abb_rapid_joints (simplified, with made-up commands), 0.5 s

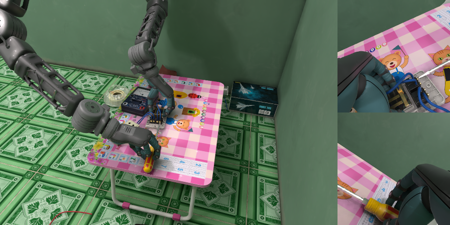R joints -4 40 -14 72 118 -18 -82, 511 -409 324, 36 15 -92, 88 26 39, 20, tips 14 28 124, 24 62 126, 6 63 126, -10 43 56. L joints 37 -14 -88 52 7 -65 107, 423 -203 321, -9 -25 -96, -95 -28 16, 35, tips 15 -22 124, 21 -71 125, 4 -71 125, -12 -70 121. Torso joints 23. Base. Camera 812 -887 924, -36 71 -61, 88 47 3
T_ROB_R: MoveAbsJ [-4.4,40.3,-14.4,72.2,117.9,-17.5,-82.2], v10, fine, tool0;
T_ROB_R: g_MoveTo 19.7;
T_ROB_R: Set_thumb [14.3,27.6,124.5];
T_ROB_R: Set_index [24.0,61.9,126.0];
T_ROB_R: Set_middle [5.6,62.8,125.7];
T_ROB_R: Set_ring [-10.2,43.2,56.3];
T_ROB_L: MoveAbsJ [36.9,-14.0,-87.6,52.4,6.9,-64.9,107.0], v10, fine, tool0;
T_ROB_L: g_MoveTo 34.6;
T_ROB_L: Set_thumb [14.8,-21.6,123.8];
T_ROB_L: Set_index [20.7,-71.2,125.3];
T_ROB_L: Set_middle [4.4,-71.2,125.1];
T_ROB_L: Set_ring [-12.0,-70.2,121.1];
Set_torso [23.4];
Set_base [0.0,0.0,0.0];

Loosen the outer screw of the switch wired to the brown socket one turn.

T_ROB_R: MoveAbsJ [-2.7,43.6,-19.7,72.9,115.8,-14.3,-75.8], v50, fine, tool0;
T_ROB_R: g_MoveTo 5.2;
T_ROB_R: Set_thumb [15.4,34.5,123.5];
T_ROB_R: Set_index [23.3,57.8,125.0];
T_ROB_R: Set_middle [5.6,58.8,124.7];
T_ROB_R: Set_ring [-10.2,43.2,57.1];
T_ROB_L: MoveAbsJ [36.6,-14.0,-87.6,51.8,7.2,-64.4,106.8], v10, fine, tool0;
T_ROB_L: g_MoveTo 19.7;
T_ROB_L: Set_thumb [17.4,-58.6,109.8];
T_ROB_L: Set_index [19.8,-51.6,119.1];
T_ROB_L: Set_middle [4.4,-63.2,122.1];
T_ROB_L: Set_ring [-11.6,-64.6,119.9];
